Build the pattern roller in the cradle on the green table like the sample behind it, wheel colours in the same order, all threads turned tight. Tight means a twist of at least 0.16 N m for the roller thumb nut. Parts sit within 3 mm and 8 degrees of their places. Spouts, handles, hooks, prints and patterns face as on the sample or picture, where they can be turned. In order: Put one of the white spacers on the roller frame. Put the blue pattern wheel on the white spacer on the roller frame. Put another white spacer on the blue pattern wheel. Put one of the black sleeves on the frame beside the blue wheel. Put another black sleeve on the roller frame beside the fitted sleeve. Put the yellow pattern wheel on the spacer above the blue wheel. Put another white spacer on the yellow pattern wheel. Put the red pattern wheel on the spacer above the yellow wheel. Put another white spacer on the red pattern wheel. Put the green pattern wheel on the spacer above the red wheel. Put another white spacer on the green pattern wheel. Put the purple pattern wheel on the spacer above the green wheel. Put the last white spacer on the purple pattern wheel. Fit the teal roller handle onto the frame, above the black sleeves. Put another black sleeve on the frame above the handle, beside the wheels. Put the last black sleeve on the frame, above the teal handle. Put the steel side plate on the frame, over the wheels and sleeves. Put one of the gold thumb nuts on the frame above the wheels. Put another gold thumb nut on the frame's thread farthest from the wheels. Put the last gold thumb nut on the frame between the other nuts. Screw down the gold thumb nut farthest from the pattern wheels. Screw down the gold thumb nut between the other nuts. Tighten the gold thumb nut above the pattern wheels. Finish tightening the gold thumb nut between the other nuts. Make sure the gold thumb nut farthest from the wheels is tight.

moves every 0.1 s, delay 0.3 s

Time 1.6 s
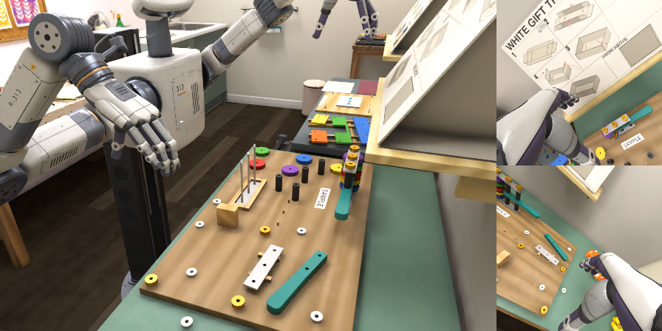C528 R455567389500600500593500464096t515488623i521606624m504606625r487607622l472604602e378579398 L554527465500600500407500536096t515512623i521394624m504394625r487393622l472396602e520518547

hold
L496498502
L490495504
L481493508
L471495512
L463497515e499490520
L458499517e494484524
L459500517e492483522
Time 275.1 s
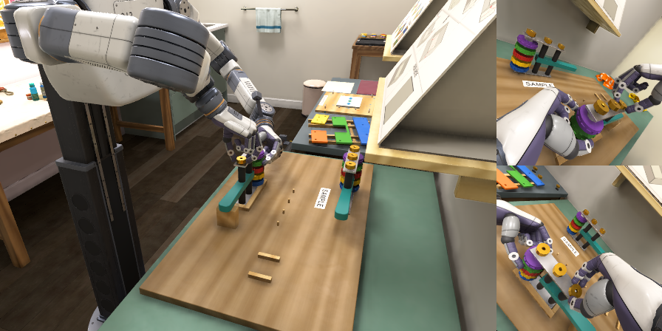C528 R496599455500600500600500497021t515527625i524562626m506565625r490540566l479539559e473521378 L506613480446534423418500558032t515486624i516423626m506455563r490457556l478458551e476565596

Rt501516497i498491498m499494497r500500498l500500498 Li502514498
Rt501517496i498490497r500500497 Lt500486498
R500500500500502500500t502518495i498490497m499492496l501500497e503496505 Li501514498
R500500500500516500500t502520494i498488496m500491496r500500497
R500500499500533500500t503521493m500490495r500500497l501501498 Lt500484498i501516497
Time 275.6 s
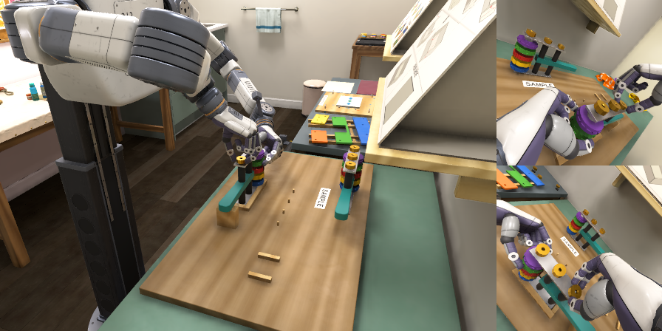C528 R496599455500600500600500497018t515527624i524560625m506560625r490540566l479539559e473521378 L506613480446534423418500558032t516486624i515423625m506455563r490457556l478458551e476565596

R500500499500544501500t504523492i498487495m500490495l500500498e516527530
R500500499499544501500t507526491i497486495m499488495r500500497l500500498 Lt499485498
R499500500499530500500t509529489i496485493m499487493l500500498
R499500500499513500500t511530489i496485494m499486493r500501497l500501498
Rt512530488l500501498
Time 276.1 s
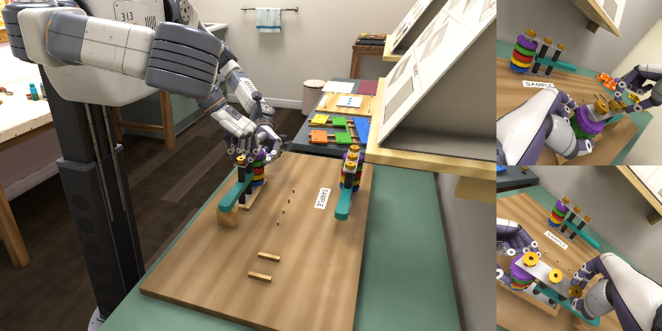C528 R496599455500600501595500468016t511528624i524559625m506560625r490540562l479540556e478527386 L506613480446534423418500558032t516486624i515423625m506455563r490457556l478458551e476565596

Rt513530488r500501498l500501498
hold
Rt518529489i497484493r500501499
hold
Rt517529488
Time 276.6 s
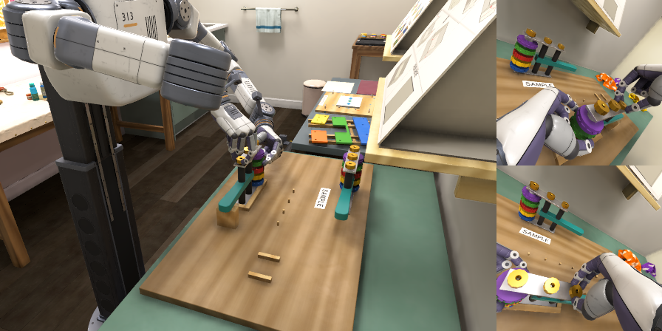C528 R496599455500600500578500437014t509529623i524558625m505560625r490541558l478541552e480532391 L506613480446534423418500558032t516486624i515423625m506455563r490457556l478458551e476565596

Ri496485494
hold
hold
Rm500487494
hold
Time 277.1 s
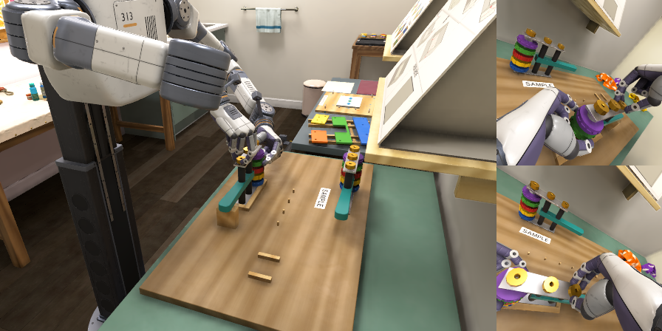C528 R496599455500600500578500437015t513529624i526559626m505559624r490542557l478541551e480532391 L506613480446534423418500558032t516486624i515423625m506455563r490457556l478458551e476565596

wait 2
Rt510516495i497491497m500493497
Rt501502500i500499500m500499500
Rt500498500i500502500m500502500
R501500501t500496500i500504500m500504500
Rt502494500i501510500m500507500r500500502l500500502
Ri499509499m500508500
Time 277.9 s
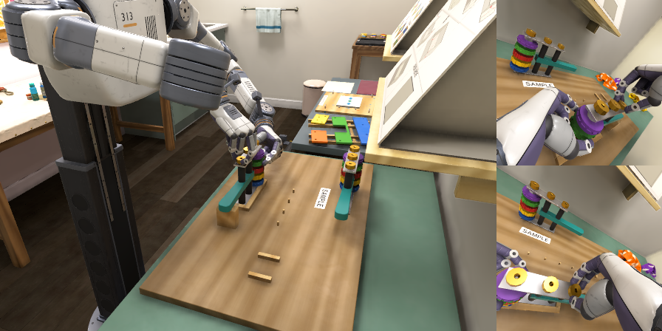C528 R496599455500600500578500437016t514529624i526559626m506560625r490542557l478541551e480532391 L506613480446534423418500558032t516486624i515423625m506455563r490457556l478458551e476565596

Rt501499500i498506499m500505500r500499506l500498505
Ri498501499r500499504l500499503
R500500500500492500500t500502500i499499500l500500503
R500500500500475500500r500500502l500500503e494483484
R500500499500461500500r500500502l500500502
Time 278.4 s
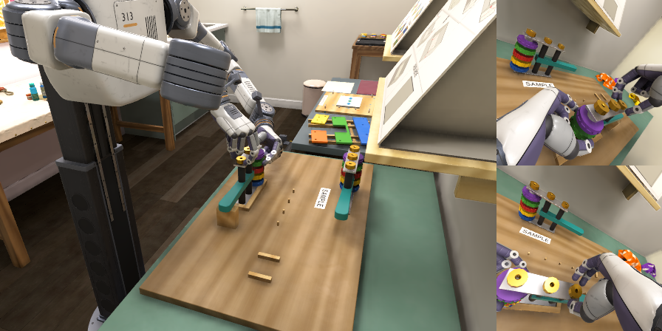C528 R496599455500600500578500437031t514522624i526569625m506568625r490541559l478541553e480532391 L506613480446534423418500558032t516486624i515423625m506455563r490457556l478458551e476565596

R500500498500455500500t500501500r500500502e483471467
R500500499501462500500r500500502l501500501
R500499501501478500500r500500502
hold
R501500501l500499501
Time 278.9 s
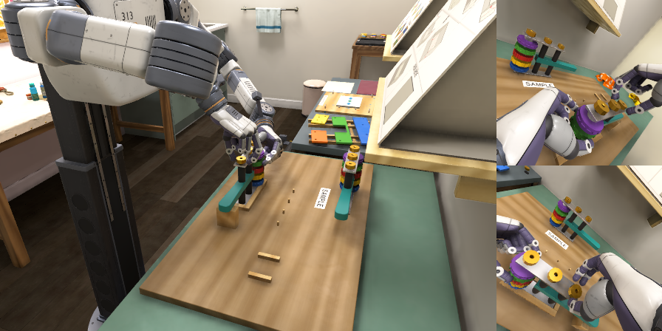C528 R496599455500600500595500470029t515524624i524569625m506569625r490540564l478540558e476523382 L506613480446534423418500558032t516486624i515423625m506455563r490457556l478458551e476565596

hold
hold
hold
Rt500504500i499496500m500496500
hold
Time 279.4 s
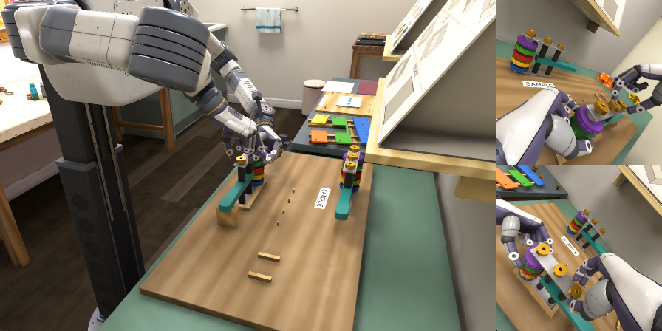C528 R496599455500600500600500497029t515525624i524569625m506569625r490540566l479539559e473520378 L506613480446534423418500558032t516486624i515423625m506455563r490457556l478458551e476565597

Ri500496500m500496500 Lt498484498
Rt500499500i500496500m500496500
Rt500498500i500496500m500496500
Ri500496500m500496500
Ri500496500m500496500
Ri500496500m500495500
